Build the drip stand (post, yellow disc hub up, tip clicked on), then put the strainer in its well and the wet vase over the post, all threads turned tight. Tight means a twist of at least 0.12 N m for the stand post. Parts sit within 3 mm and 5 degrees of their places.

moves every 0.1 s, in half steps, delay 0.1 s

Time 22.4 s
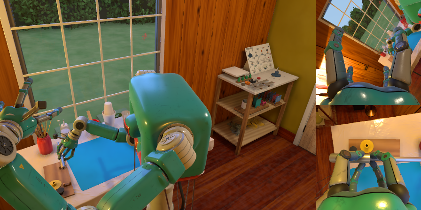C530 R381728511448582475521541589020t500479622i514500622m500512622r481500622e480702524 L417586399493510599599514506126t500573623i573500623m500427623r427500623e463639345

Ri477501485r522502488
Ri477502485r522502488
Ri477502485r522502488 B498501502
Ri477502485r522502488 B491501508
Ri477502485m500480487r522502488 B480500520
Ri477502485r522502488 B469499535
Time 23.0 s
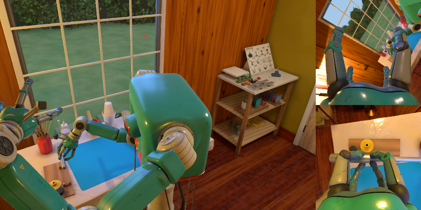C530 R382729512449582475521541589020t500479622i514500622m500512622r481500622e482702524 L418586399493510599599514506126t500573623i573500623m500427623r427500623e465639346

R508492500i477502485r522502488 L516494501 B460499549
Ri477502485r522502488 L512496501 B452499558
R500496498i477502485r522502488 L504498500 B445499569
Ri477502485m500480488r522502488 B439499575
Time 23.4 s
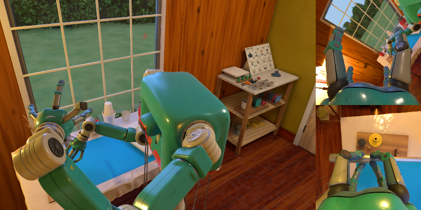C530 R396728505451582470513541590020t500479622i514500622m500512622r481500622e493702526 L442586396484510598598514515126t500573623i573500623m500427623r427500623e493639347

Ri477502485r522502488 L506496500 B435499580
Ri477502485r522502488 B434500583
Ri477502485r522502488 B435501584
R500498500i477502485r522502488 B439501583
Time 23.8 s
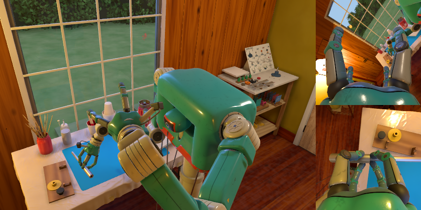C530 R418728493456582463498541591020t500479622i514500622m500512622r481500622e509702530 L482585393468510594594514531126t500573623i573500623m500427623r427500623e539639353

Ri477502485r522503488 B443501581
Ri477502485r522503488 B451503574
Ri477503485r522503488 B459504566
Ri477503485r522503488 L494500498 B468504559
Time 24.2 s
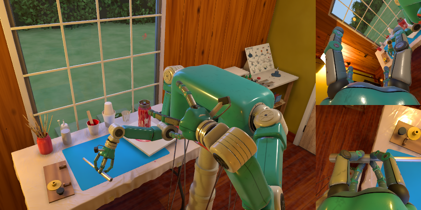C530 R439728485463582456484541590020t500479622i514500622m500512622r481500622e524702536 L518585397454510588588514545126t500573623i573500623m500427623r427500623e580639366

Ri476503485r522503488 B479504547
R498498502i476503485r522503488 L496498500 B490505534
Ri476503485r522503488 B493505519
Ri476503485r522503488 L492500498 B488505508
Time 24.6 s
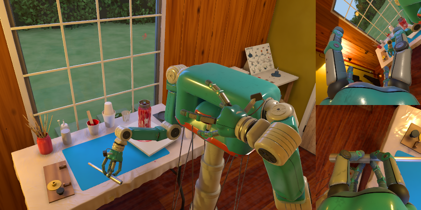C530 R448728478467582453475541588020t500479622i514500622m500512622r481500622e528702536 L535585398445510583584514553126t500573623i573500623m500427623r427500623e600639372

R502496506i476503485r522503488 B480505504
Ri476503485r522503488 B471505505
Ri476503485r522503488 B463503509
Ri476503485r522503488 B457502509
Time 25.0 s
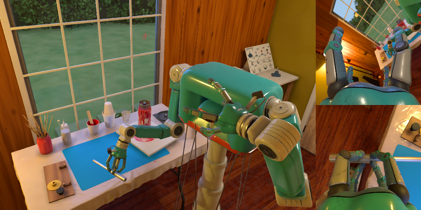C530 R454728487466582454478541589020t500479622i514500622m500512622r481500622e536702544 L538586404447510584585514551126t500573623i573500623m500427623r427500623e604639378

Ri476503485r522503488 B450502506
Ri476503485r522504488 B443501503
Ri476503485r522504488 B439501501
Ri476503485r522504488 B435500498
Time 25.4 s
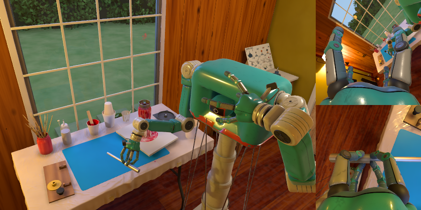C530 R471728502466582454479541589020t500479622i514500622m500512622r481500622e554702558 L554586418448510585585514550126t500573623i573500623m500427623r427500623e620639391

Ri476504485r522504488 B433499497
Ri476504485r522504488 B432499494
Ri476504485r522504488 B432499491
Ri476504485r522504488 B434499490
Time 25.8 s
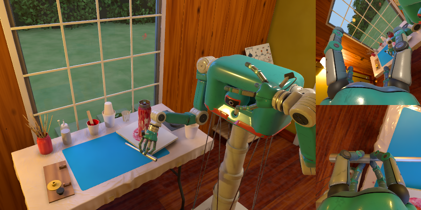C530 R494728523465582455481541589020t500479622i514500622m500512622r481500622e578702577 L576586437450510586586514548126t500573623i573500623m500427623r427500623e641639409

R502496502i476504485r522504488 B437498489
Ri476504485r522504488 B440498488
Ri476504485r522504488 B446498486
Ri476504484r522504487 B453498487
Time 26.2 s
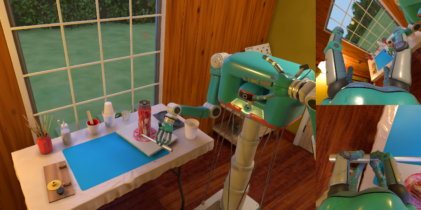C530 R517728543464582456482541590020t500479622i514500622m500512622r481500622e601702595 L597586455452510587587514546126t500573623i573500623m500427623r427500623e660639425

Ri476504484r522504487 B460498487
Ri476504484r522504487 B467498488
Ri476504484r522504488 B476498489
Ri476504484r522504488 B485498490
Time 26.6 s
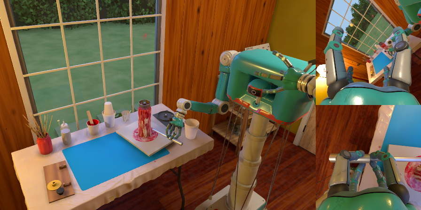C530 R531728555463582456484541590020t500479622i514500622m500512622r481500622e617702606 L610586467453510588588514545126t500573623i573500623m500427623r427500623e673639436

Ri476504484r522504488
Ri476504484r522504487
Rt500514493i476504484r522504487
Ri476504484r522504488
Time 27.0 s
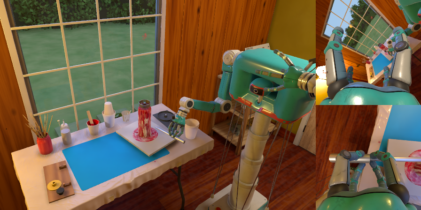C530 R534728560462582457485541590020t500479622i514500622m500512622r481500622e621702609 L611586469455510589589514544126t500573623i573500623m500427623r427500623e674639438

Ri476504484r522504488
Ri476504484r522504488
Ri476504484r522504487
Ri476504484r522504487
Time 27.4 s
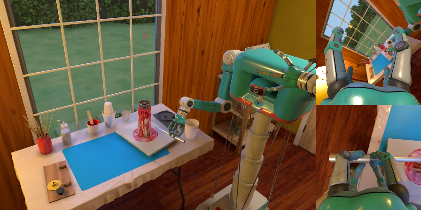C530 R535728560462582457486541590020t500479622i514500622m500512622r481500622e621702609 L611585470455510589589514543126t500573623i573500623m500427623r427500623e674639438

Ri476504484r522505487
Ri476504484r522505487
Ri476504484r522505487 B500500500
Ri476504484r522505487e487504529
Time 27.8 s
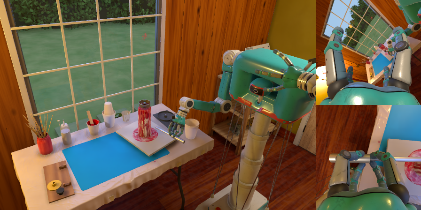C530 R534728560462582457486541590020t500479622i514500622m500512622r481500622e621702609 L611586470455510589589514543126t500573623i573500623m500427623r427500623e674639438

Ri476504484r522505487e471506559
Ri476504484r522505487e463504568
R504498500i476504484r522505487e461498568
Ri476505484r522505487e457494566
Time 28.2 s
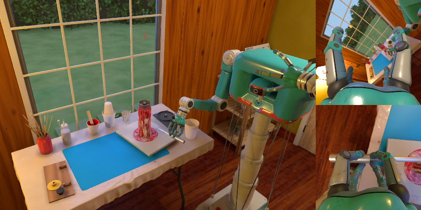C530 R534728560462582457486540590020t500479622i514500622m500512622r481500622e615703619 L611586470455510589589514543126t500573623i573500623m500427623r427500623e674639438

Ri476505484r522505488e453488564
Ri476505484r522505488e451484560
R502496502i476505484r522505488e449478558
R504498500i476505484r522505488e448472554
